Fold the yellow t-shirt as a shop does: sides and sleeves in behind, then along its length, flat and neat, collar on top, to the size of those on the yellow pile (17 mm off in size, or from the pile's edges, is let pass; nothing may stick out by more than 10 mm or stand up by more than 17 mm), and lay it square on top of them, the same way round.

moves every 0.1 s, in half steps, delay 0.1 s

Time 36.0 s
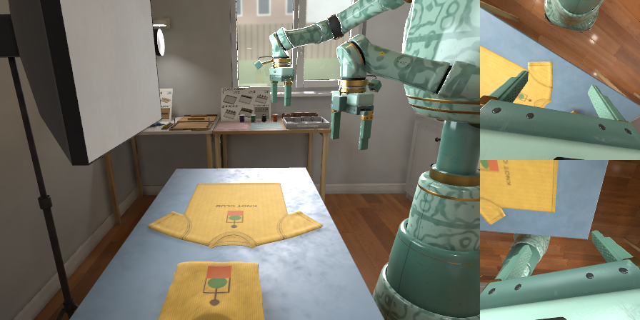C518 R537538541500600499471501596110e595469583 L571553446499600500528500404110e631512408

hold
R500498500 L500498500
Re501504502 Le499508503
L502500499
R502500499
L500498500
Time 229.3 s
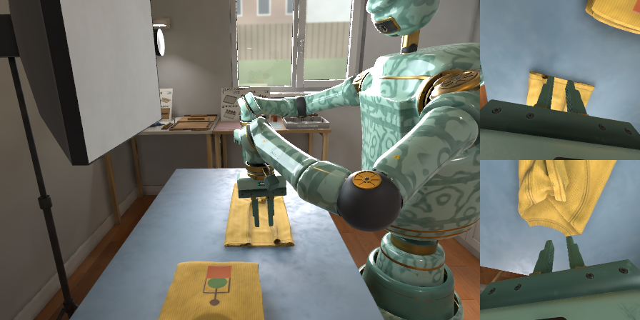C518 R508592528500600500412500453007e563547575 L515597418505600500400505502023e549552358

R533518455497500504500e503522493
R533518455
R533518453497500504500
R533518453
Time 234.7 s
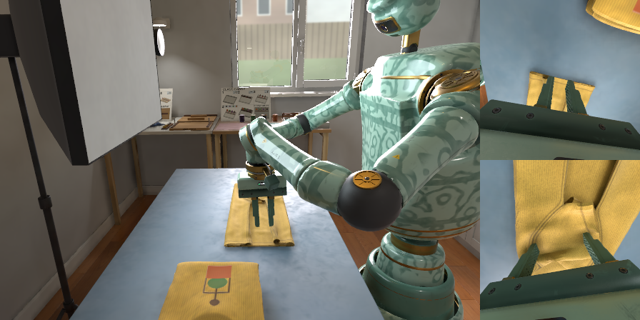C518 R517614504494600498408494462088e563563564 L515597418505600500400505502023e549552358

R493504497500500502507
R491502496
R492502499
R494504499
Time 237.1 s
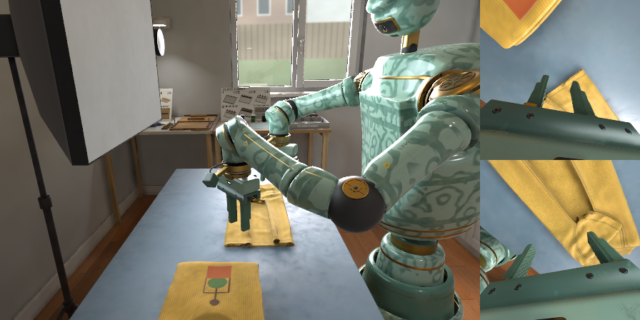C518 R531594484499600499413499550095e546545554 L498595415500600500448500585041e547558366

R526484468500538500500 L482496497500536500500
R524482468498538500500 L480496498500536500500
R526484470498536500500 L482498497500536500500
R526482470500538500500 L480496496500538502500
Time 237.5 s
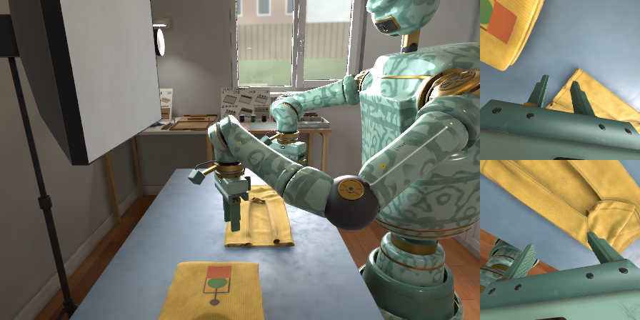C518 R536591477499600499430500572095e542540549 L494595415501600500472500596041e546558370

R526482468500538500500 L482496497500536502500
R524484470498534500500 L484498497500534500500e493496507
R514490482498520500500 L490498498500522500500e494494501
R505496495500508498500 L496498499
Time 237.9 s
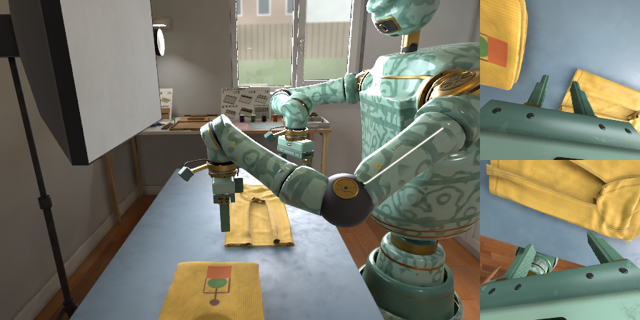C518 R541588471498600499451500587095e539535543 L490595414501600500498500600041e545558372

hold
hold
R494510477498508502460 L502506511
R488520453498516502460 L505514519
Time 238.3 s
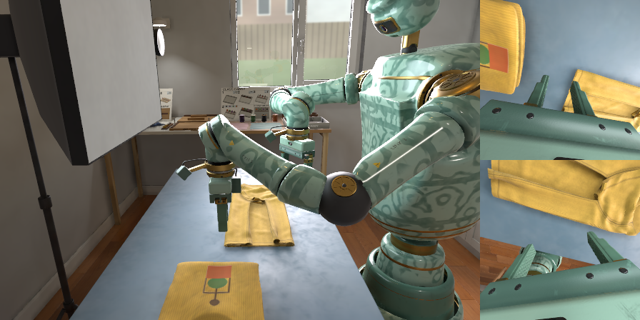C518 R541587470499600500453500588095e538535542 L490594414500600499499501600041e545558372

R486524442500520502460e490520443 L506518522500502498500
R486522442500520502483 L506516520
R488524445500520502500 L506514522
R488524445500520502500 L506514522500500498500
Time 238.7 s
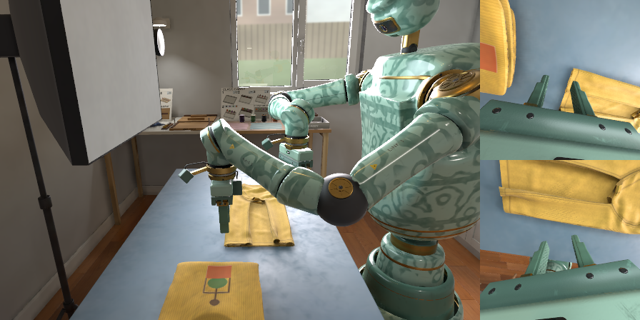C518 R538593458498600500466500594042e536539529 L491598419501600500500500600041e545560375

R486524444497520504500 L506516522
R486524444497520504500 L506516522500502498500
R486524444498520502500e504520446 L506516522500502498500
R486524444500520502500e506520444 L506514522
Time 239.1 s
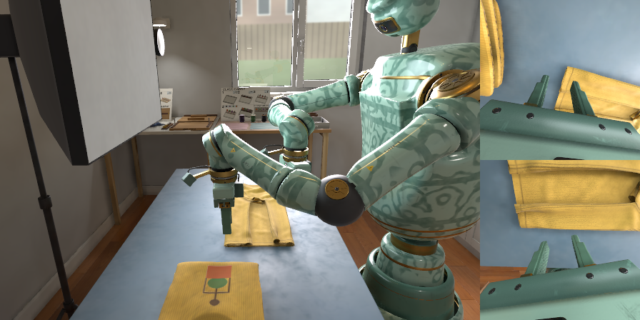C518 R535597448497600500479500598042e536541521 L492601423503600500500500600041e545562378

R486524444500520502500e508518445 L506514523500502498500
R488524445497520504500 L506516522
R486522446497520504500 L506516522
R487520449500518502500 L506514520500500498500
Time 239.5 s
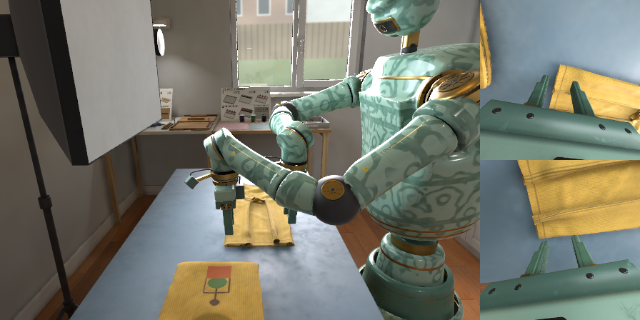C518 R532603435495600500496500600042e538545505 L493605428504600500502500600041e545564383

R492514466500510502500 L504508513
R498504487498504502500
hold
hold
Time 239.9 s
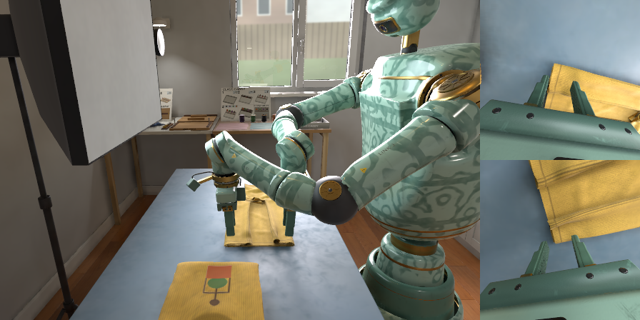C518 R530606429495600500502500600042e539546501 L493607430505600500502500600041e545564384

R502510500504500501500 L500510498504502501500
R502520502508500500500 L498520498508502500500
R502524502510500500500 L496524497510502500500
R502522502510500500500 L496520499508500500500
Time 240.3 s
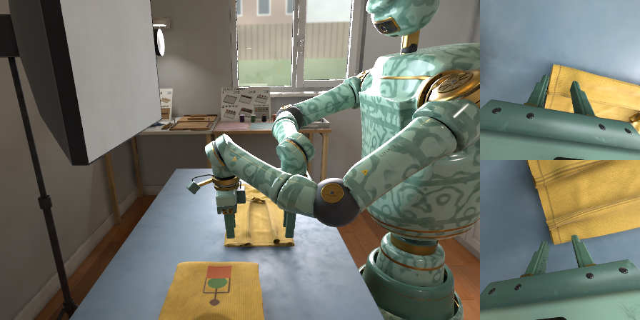C518 R530609429495600504502497600042e540547499 L493610430505600504502496600041e546567384

R504518501 L498518500504500501500
R502514500 L500514500
R502512500 L502512502
R502512500 L500512502
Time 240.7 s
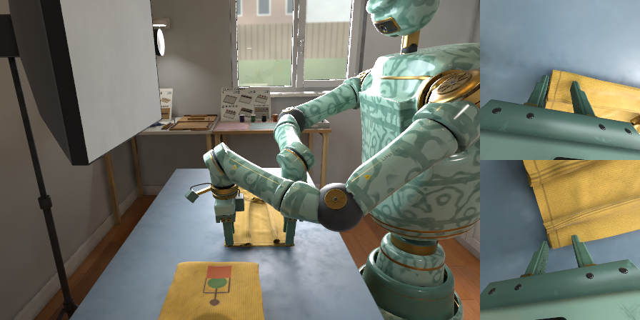C518 R530613430495600507502493600042e542548497 L493613430505600507503493600041e547568384

R502512500 L500514500
R500512500 L502512498
R500512500 L502512500
R500512500 L500512500
